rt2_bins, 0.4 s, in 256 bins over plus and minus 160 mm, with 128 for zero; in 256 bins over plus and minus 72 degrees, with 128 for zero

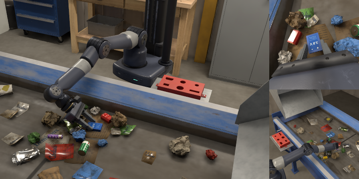R 670 172 20, -32 68 -66, 90 43 0, 45. Camera 1481 904 914, -71 -45 -54, -56 83 5

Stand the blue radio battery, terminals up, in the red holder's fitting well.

0 128 128 140 128 128 128 174
